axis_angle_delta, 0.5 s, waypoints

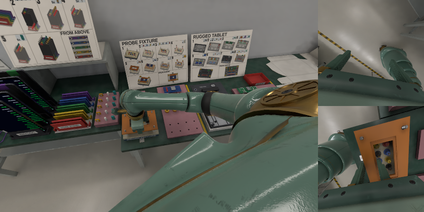R 393 -146 64, 0 1 -100, 88 -48 0, 33. L 322 470 199, 0 0 -100, 0 -100 0, 110. Base. Head -38 53. Camera 113 -45 623, 47 -37 -80, -62 -79 0

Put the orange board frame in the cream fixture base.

right position: 0.0 0.0 -1.1; rotation: -0.13 -0.95 0.29 0.1; gripper: 2.3
head: 0.1 0.0
